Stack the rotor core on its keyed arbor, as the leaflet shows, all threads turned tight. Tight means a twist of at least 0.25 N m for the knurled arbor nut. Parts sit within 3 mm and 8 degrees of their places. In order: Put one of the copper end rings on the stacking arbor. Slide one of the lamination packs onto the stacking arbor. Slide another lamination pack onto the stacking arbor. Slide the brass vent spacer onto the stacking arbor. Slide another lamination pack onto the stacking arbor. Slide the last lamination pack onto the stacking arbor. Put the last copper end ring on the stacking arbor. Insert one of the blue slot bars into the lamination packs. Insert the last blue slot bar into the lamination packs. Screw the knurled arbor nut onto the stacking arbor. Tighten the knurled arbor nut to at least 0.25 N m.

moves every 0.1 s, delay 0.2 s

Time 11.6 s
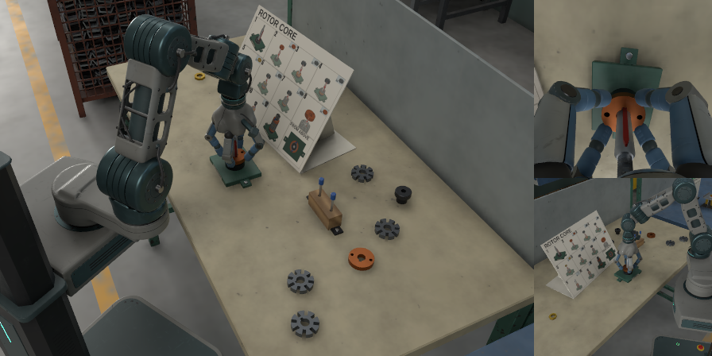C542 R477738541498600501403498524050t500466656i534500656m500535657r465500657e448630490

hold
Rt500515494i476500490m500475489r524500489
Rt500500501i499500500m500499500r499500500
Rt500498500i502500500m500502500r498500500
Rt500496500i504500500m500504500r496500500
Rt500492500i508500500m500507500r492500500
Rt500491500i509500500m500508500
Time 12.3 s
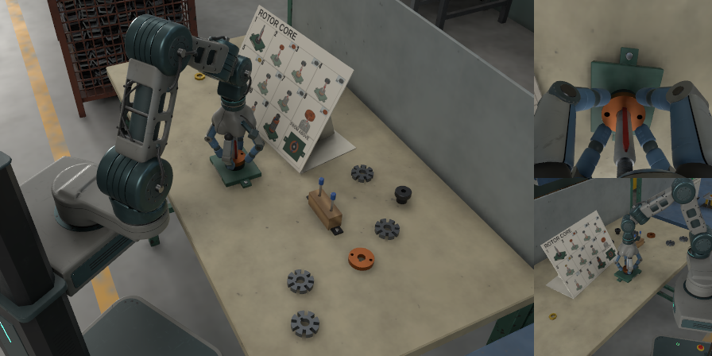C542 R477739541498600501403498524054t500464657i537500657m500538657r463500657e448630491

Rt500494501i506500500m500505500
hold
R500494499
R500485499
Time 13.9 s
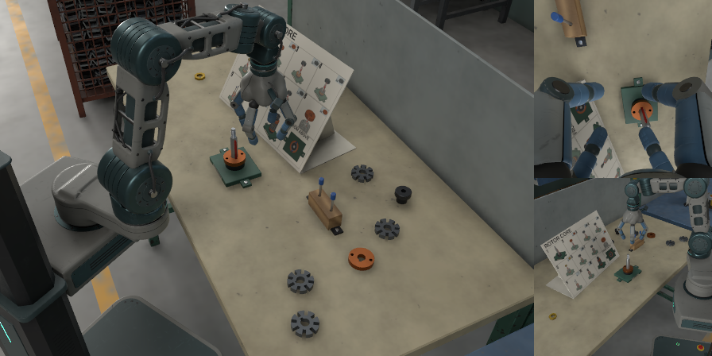C542 R498705524498600501412498547072t500454657i546500657m500545657r455500657e446626476

R555506470499513499500
R553509480499512499500
R549512493500510498500
R546515506500509498500
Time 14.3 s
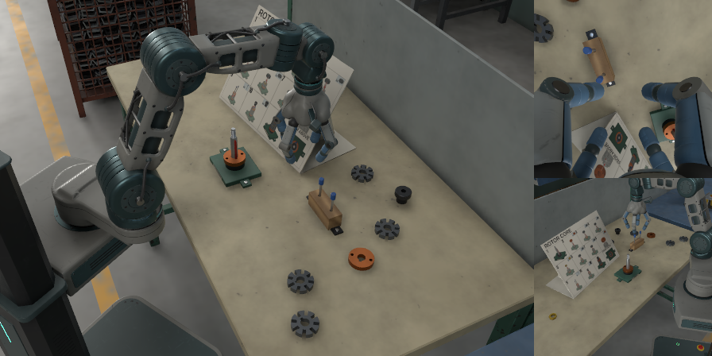C542 R521706507498600501423498563072t500454657i546500657m500545657r455500657e459630475

R543519520499509499500
R539523534499510499500
R536527544500510498500
R533529549500510498500
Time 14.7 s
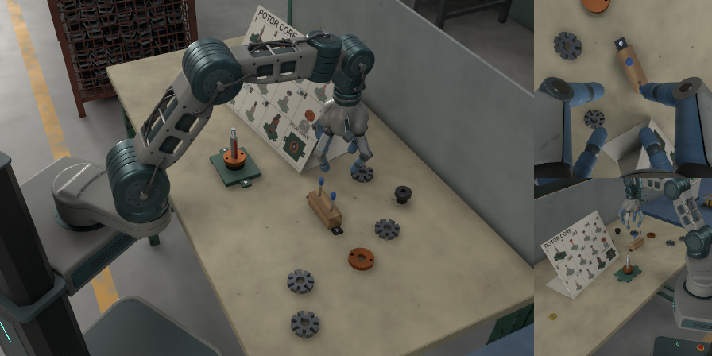C542 R541712508498600500433498574072t500454657i546500657m500545657r455500657e475640482

R529531547500508499500e530538540
R524532540500506499500e524538534
R516528528500504498500e514529524
R508522516500503498500
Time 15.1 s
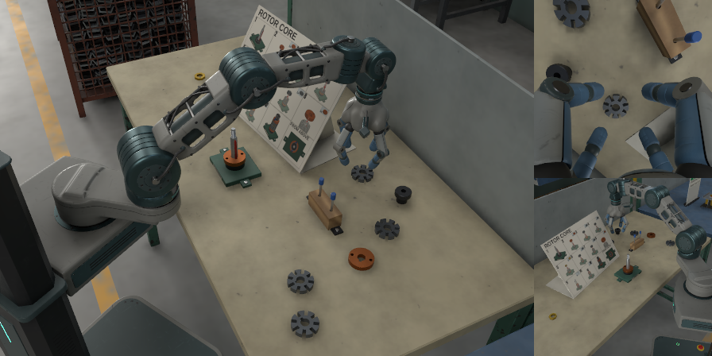C542 R556724526498600500444499583072t500454657i546500657m500545657r455500657e490654499

R503514508
hold
R500501502
hold
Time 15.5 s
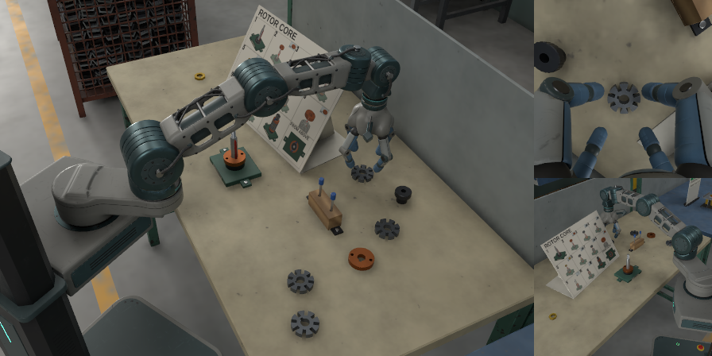C542 R560734533500600500448500585072t500454657i546500657m500545657r455500657e494663505

R500500501
R500505501t500502500i498500500m500497500r502500500
R499513501t500505499i492500499m500492499r508500499
R499520502t500502500i498500500m500497500r502500500
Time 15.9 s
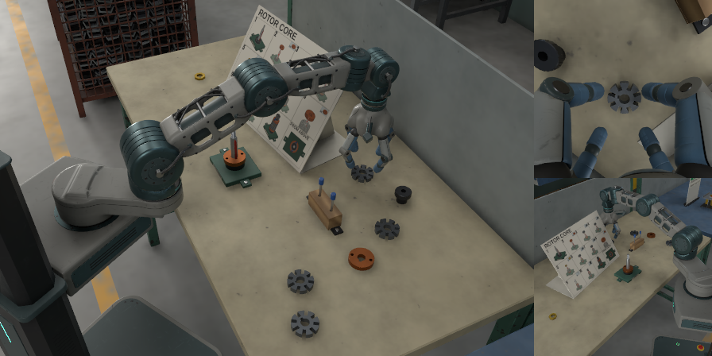C542 R560734534500600500448500585072t500454657i546500657m500545657r455500657e494663506

R499524501t500499501i502500501m500502501r498500501
R499522501t500497501i504500501
R499516500m500504500
R499510500500499500500m500502500
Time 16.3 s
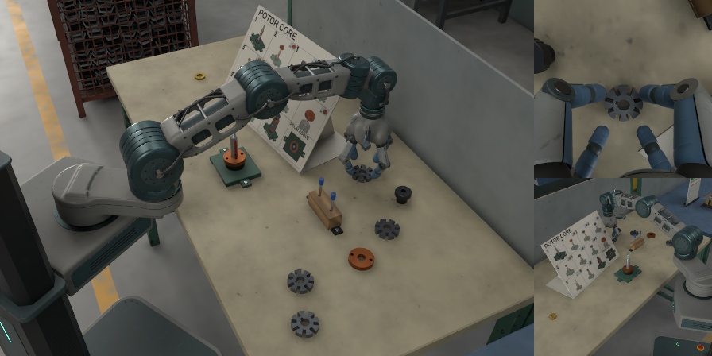C542 R560740534500600500448500585065t500457657i542500657m500541657r459500657e495665506

R500504500r499500500
R500502500500500500500
hold
Rr499500500
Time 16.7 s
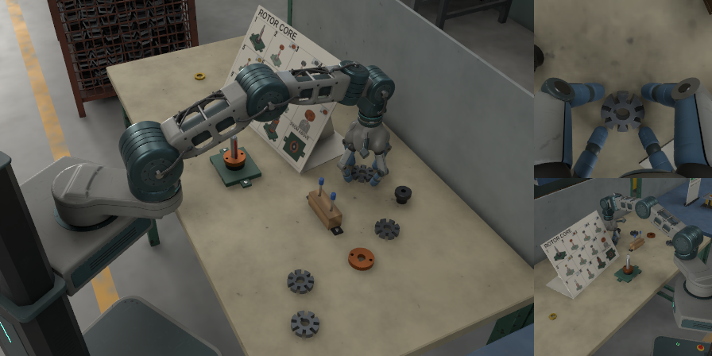C542 R560746534500600500447500585071t500455658i545500657m500545658r456500658e495667506

Rt500512500i488500500m500488500r512500500
hold
Rt500503500i498500500m500498500r502500500
R500502501t500512495i481500493m500481493r519500493
Rt500523489i464500483m500465483r535500482
Rt500531484i455500473m500455474r545500473
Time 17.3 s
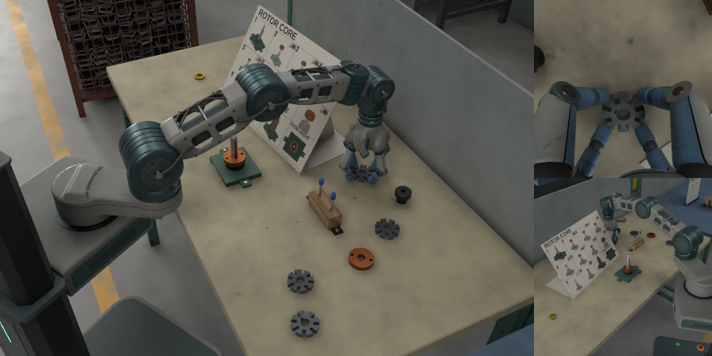C542 R560746534500600500447500585056t500463658i538500658m500537658r463500658e495667506

R499496500i455500473
R499487499t500529486m500456473r544500474
R493473494500502500500m500455473
R484461487500504500500
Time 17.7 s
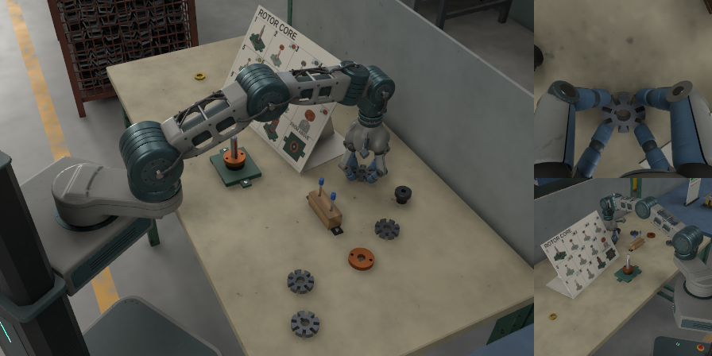C542 R560746534500600500447500585051t500466656i535500657m500535657r466500656e495667506

R475455479500506500500
R467454472500507500500e469459468
R461457470500508501500
R456460472500509501500
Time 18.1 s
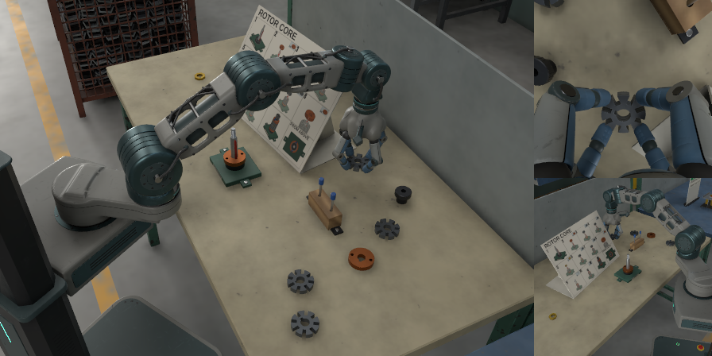C542 R554731529500600500452500588051t500466656i535500657m500535657r466500656e488654500

R452466481500510501500
R449472491500510501500
R446479502500510501500
R443488515500510502500
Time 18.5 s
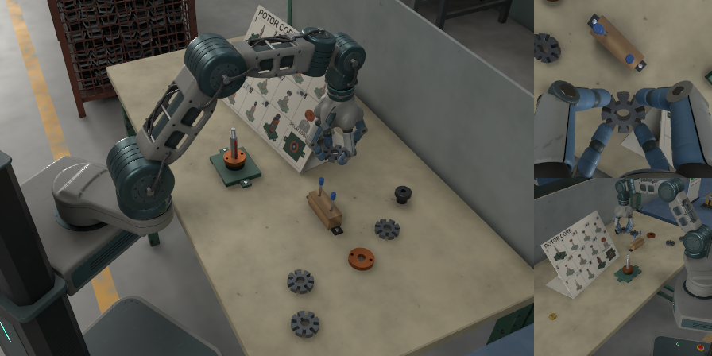C542 R539716519501600500462500593051t500466656i535500657m500535657r466500656e471638486

R441495525500510502500
R441498530500510501500
R441500531500509501500
R442502532500508501500
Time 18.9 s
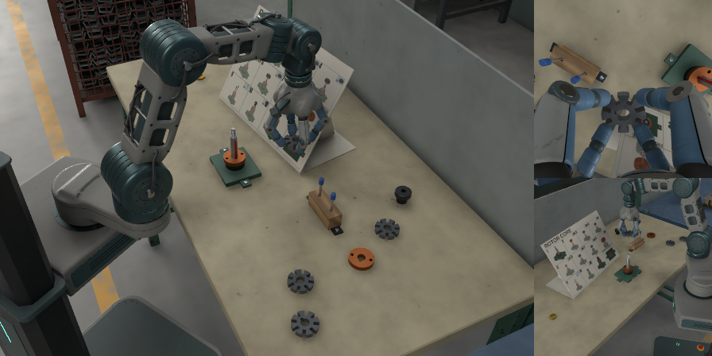C542 R512709523501600500479500598051t500466656i535500657m500535657r466500656e454628481

R447503529500507502500
R455502525500506502500
R466502519500504501500
R476501514500503501500
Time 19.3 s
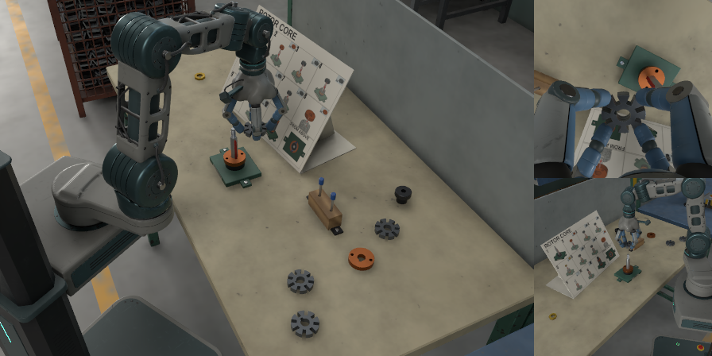C542 R488710535501600500491500600051t500466656i535500657m500535657r466500656e444625481

R486501508
hold
hold
hold
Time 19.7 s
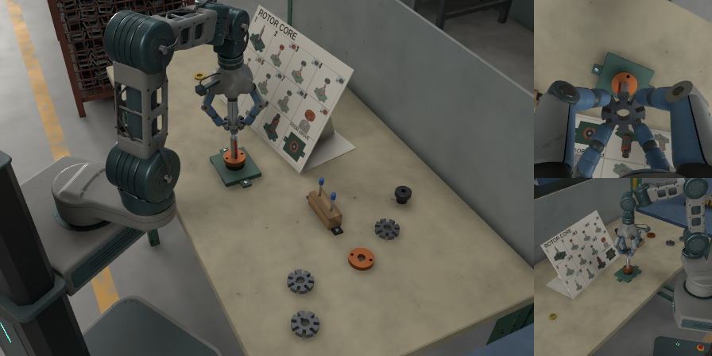C542 R477710541500600500496500600051t500466656i535500657m500535657r466500656e442624482

R499505500501500500500
R499512499
R499517498501500500500
R500518499502500500500
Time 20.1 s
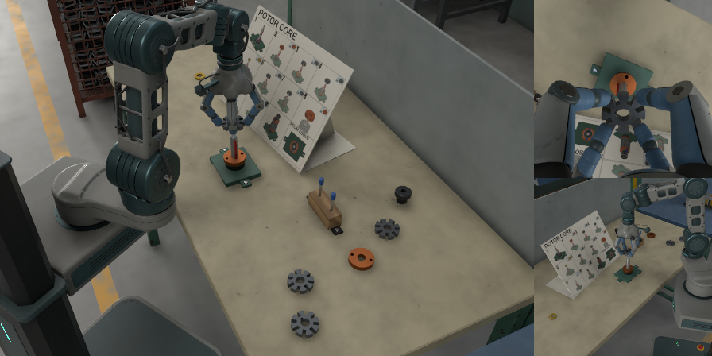C542 R477712541500600501496499600051t500466656i535500657m500535657r466500656e442624482

R500515500
R500511500e502504500
R500509500t500528487m501455473
R499509499
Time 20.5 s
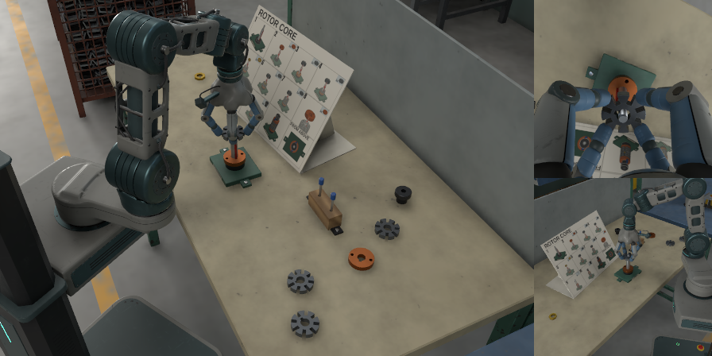C542 R477719541500600502496498600051t500466656i535500657m500535657r466500656e443624483

R499512501
R499514501
R499518500
R499522500
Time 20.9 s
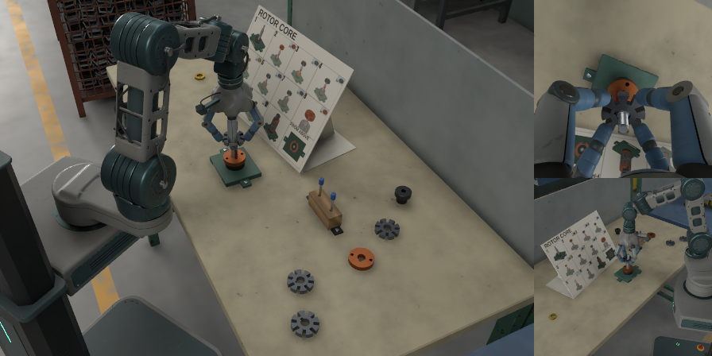C542 R477724541500600502496498600051t500465656i535500657m500535657r466500656e444626484

R500521500
R499516500
R499511500
R499507501
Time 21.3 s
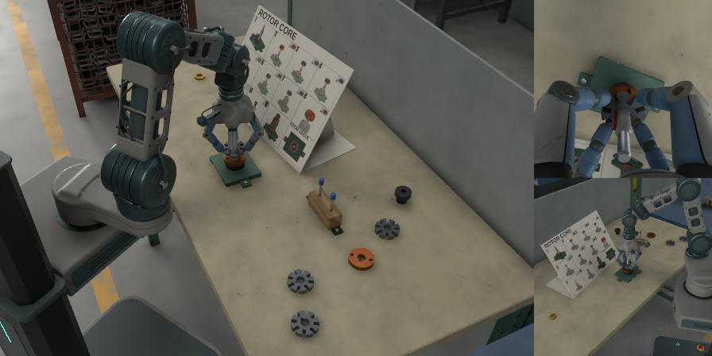C542 R477731541500600502496498600051t500465656i535500657m500535657r466500656e446627488

R499503501
hold
R499500500
hold
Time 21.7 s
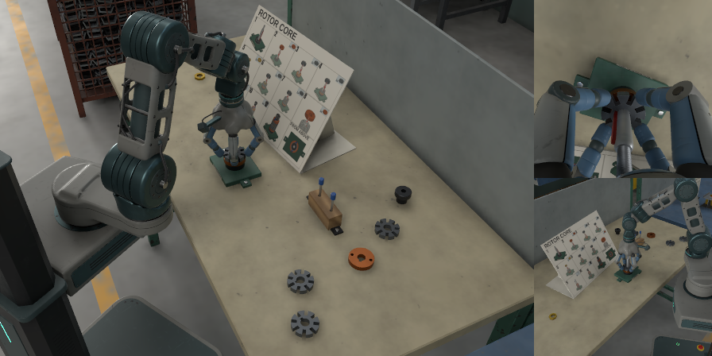C542 R477736541500600502496498600051t500465656i535500657m500535657r466500656e447628489

Rt500521491i464500481m501464481r535500482
Rt500507498i487500496m500487496r513500496
Rt500499500i501500500m500501500r499500500
Rt500497500i503500500m500503500r497500500
Rt500496500i505500500m500505500r496500500
Rt500492501i508500500m500508500r492500500
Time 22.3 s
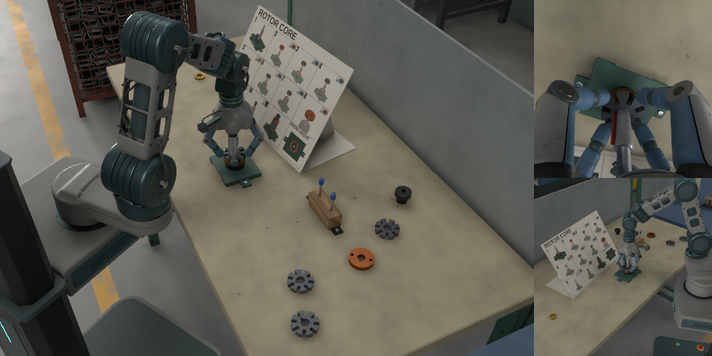C542 R477736541500600502496498600055t500463656i537500657m500537657r463500657e447628489

Ri506500500r492500500
Rt500496501m500504500r495500500
R501498500
R501490500
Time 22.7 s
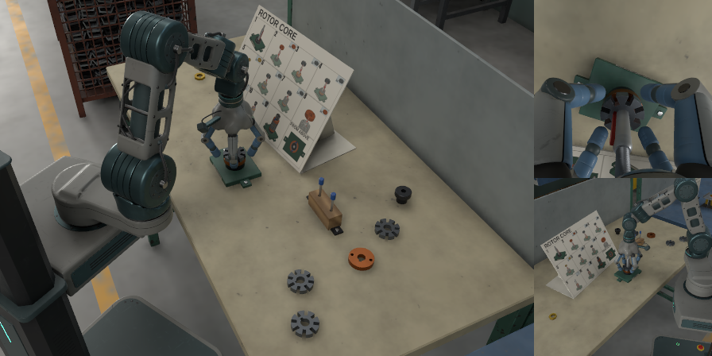C542 R476736541500600502496498600070t500456657i544500657m500545657r455500657e447628489

R500480500
R500465500500502500500
R500455500500504500500
R501455496499505500500
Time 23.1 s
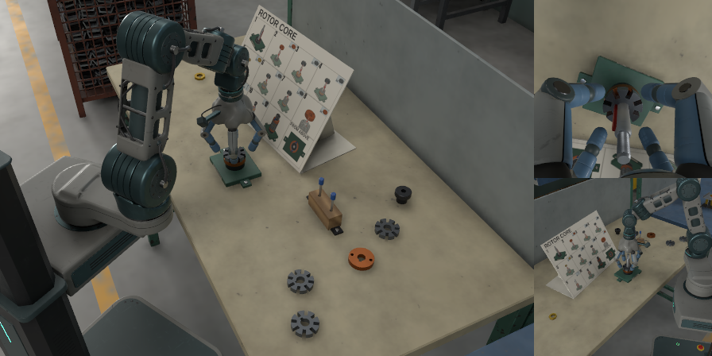C542 R476730541500600503497497600071t500455657i545500657m500545657r455500657e446627487

R504462491499505500500
R510473477499506500500
R515484462499508501500
R520495450500509501500
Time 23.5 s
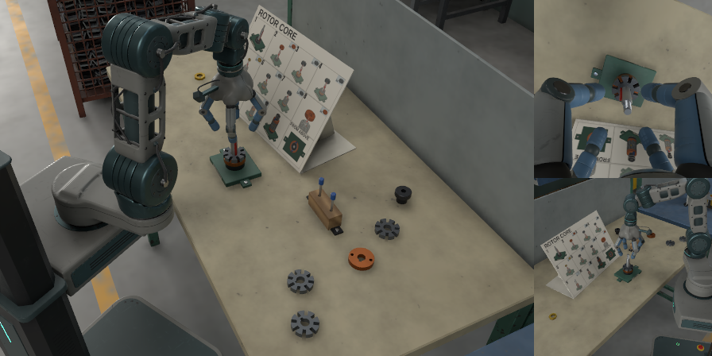C542 R477713539501600502503497600071t500455657i545500657m500545657r455500657e441624480

R523504444500510500500
R524509441499512500500
R523512440499512501500
R524513441499512500500
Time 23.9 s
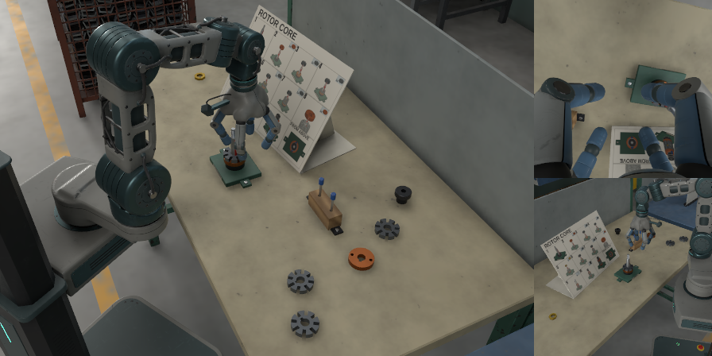C542 R487711516500600502518498598071t500455657i545500657m500545657r455500657e437623469

R524513441499512500500
R524513441499512500500e506504486
R524513441499512500500e509505485
R523514441499511499500
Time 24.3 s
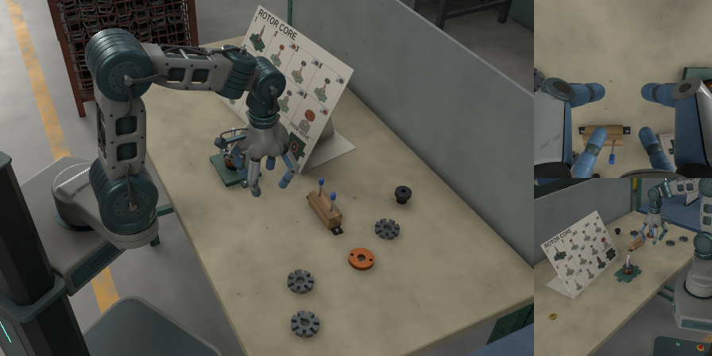C542 R497716491499600502535499594071t500455657i545500657m500545657r455500657e436624463

R524514442499511499500
R523516443498510500500
R522518445499509499500
R519520455499507499500
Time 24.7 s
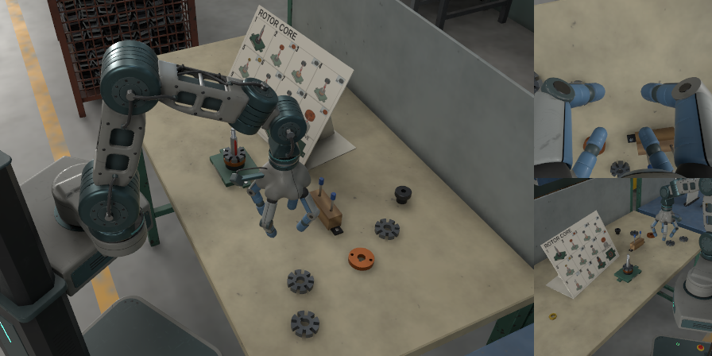C542 R507722465499600501550499586071t500455657i545500657m500545657r455500657e442626456

R515520465499505499500
R510518479499503499500
R505515490
R501508497
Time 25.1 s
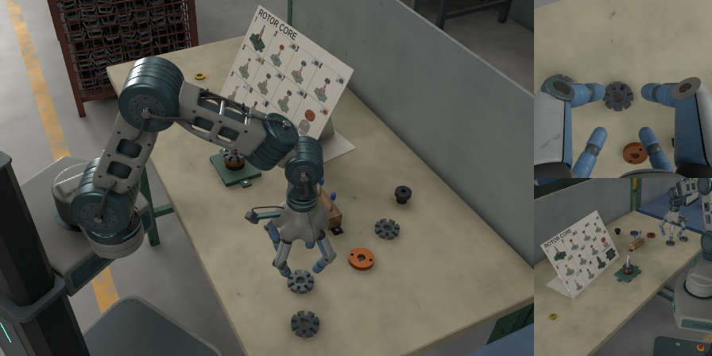C542 R514731447499600501558500581071t500455657i545500657m500545657r455500657e451630451

hold
R500500501
hold
R500501501
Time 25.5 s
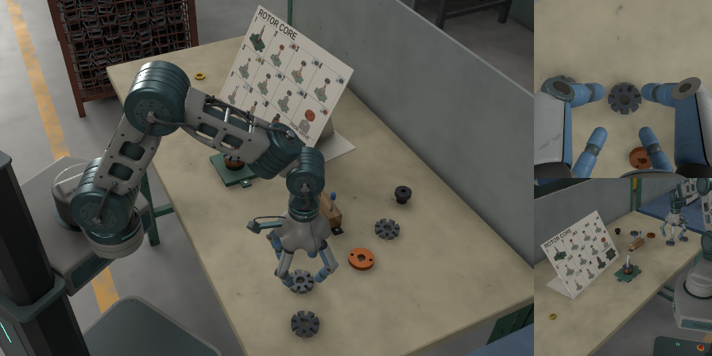C542 R515734446500600500559500581071t500455657i545500657m500545657r455500657e453632450

R500509501
R501517502
R502523502
R501523502
R500519501
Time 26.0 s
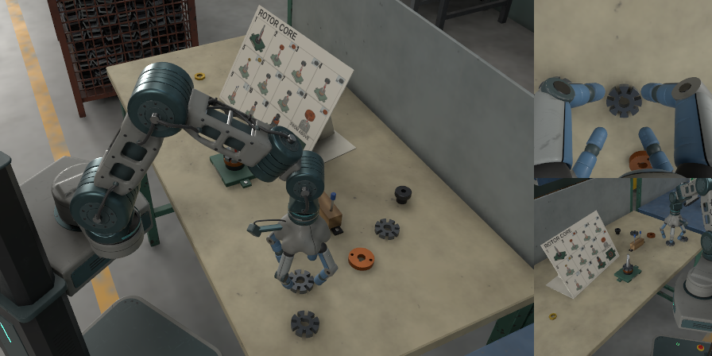C542 R515738446500600500559500581071t500455657i545500657m500545657r455500657e455633450

R500513500e505507497
R500506500
hold
Rt500499500
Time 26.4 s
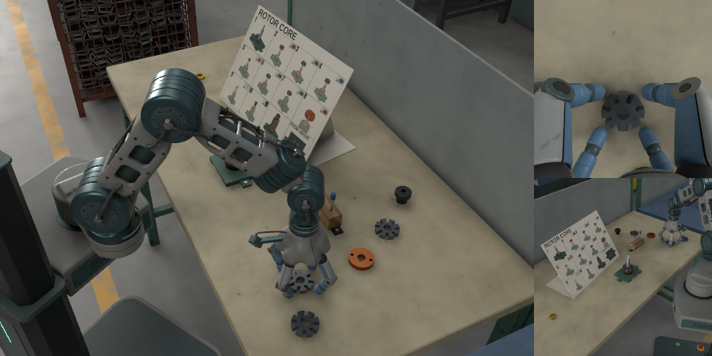C542 R516745446500600500559500581071t500455657i545500657m500545657r455500657e459636450

hold
Rt500505500i495500500m500495500r505500500
Rt500511500i489500500m500489500r511500500
Rt500511500m500489500r511500500
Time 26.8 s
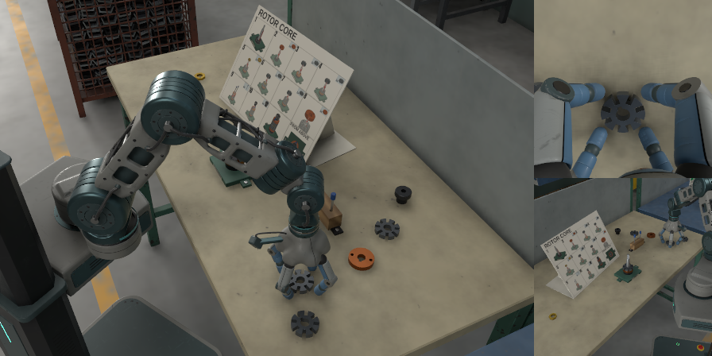C542 R516746446500600500559500581070t500456657i545500657m500545657r455500657e459636449

Rt500505498i492500498m500492498r508500498
Rt500516494i474500490m500474490r525500490
Rt500527487i459500478m500459478r541500478
R500499500t500530485i456500474m500455474r544500474
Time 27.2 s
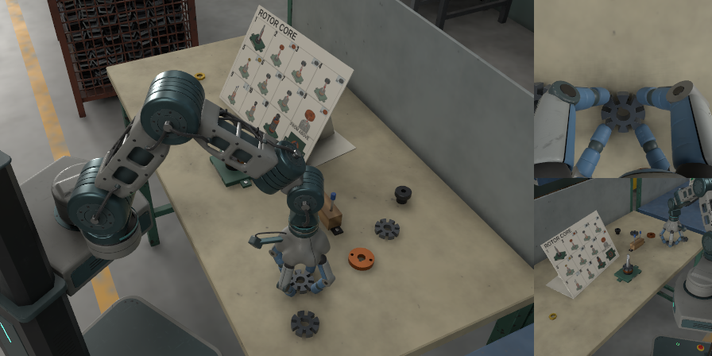C542 R516746446500600500559500581054t500463657i537500657m500537657r463500657e459636449

R499491501500499500500t500529486
R498481506500498500500
R492472520500493500500
R486468534500487500500
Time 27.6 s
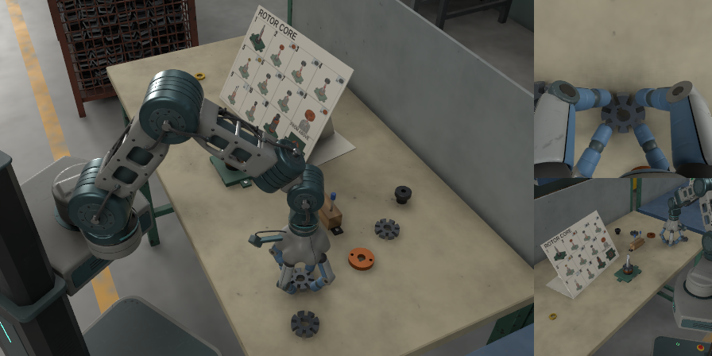C542 R515744447500600500558500582051t500465656i535500656m500535657r465500656e458635449

R482468546500481500500
R479471552500477501500
R477475556500475501500
R477477557500473500500
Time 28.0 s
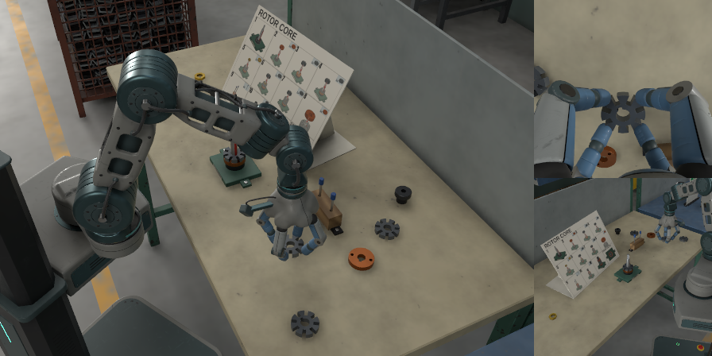C542 R509731462501600500539500592051t500465656i535500656m500535657r465500656e449629454

R476477558500471500500
R476478558500470501500
R476479558500470501500
R477481558500471501500
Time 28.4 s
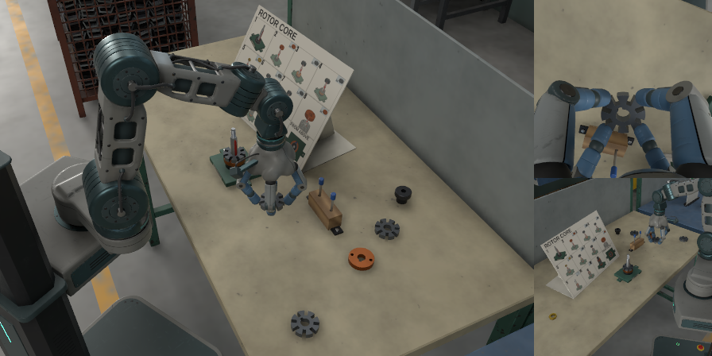C542 R499721487501600500499500600051t500465656i535500656m500535657r465500656e439625461

R476483559500472501500
R476485559501472501500
R476488559501474501500
R477491557500477500500
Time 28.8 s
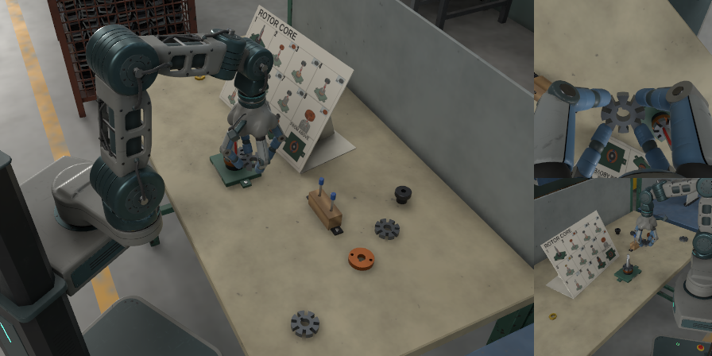C542 R490714508500600499462501593051t500465656i535500656m500535657r465500656e437623466

R480496550500482500500
R483500541501486501500
R488501529501491501500
R492501518500495500500
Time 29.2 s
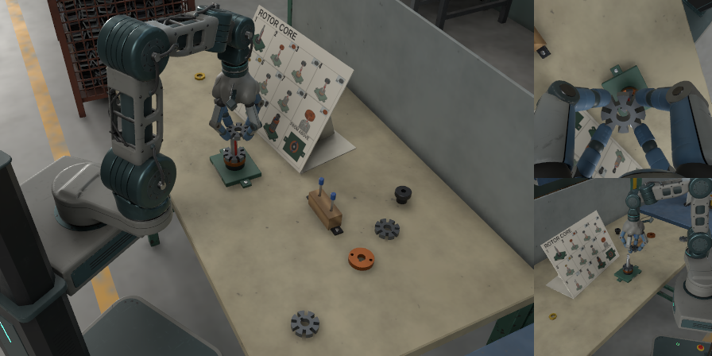C542 R480710532500600499433501574051t500466656i535500656m500535657r465500656e440624476

R496500509
hold
R500499500501500500500
hold
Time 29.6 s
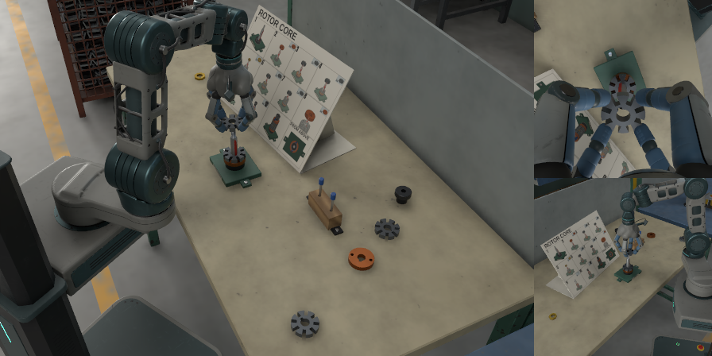C542 R476711541500600499426501568051t500466656i535500656m500535657r465500656e442624482

R501501500
R501506499e502504500
R501513499501500501500t500527487m501456473
R500517499
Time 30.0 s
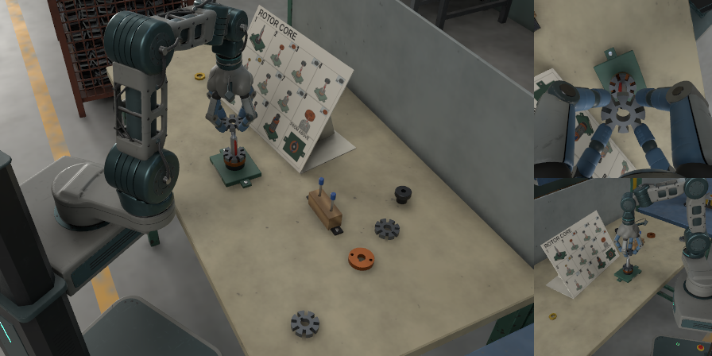C542 R476711541500600500426500568051t500466656i535500656m500535657r465500656e442624482

R501518500501500501500
R500516500
R500512499
R500510500
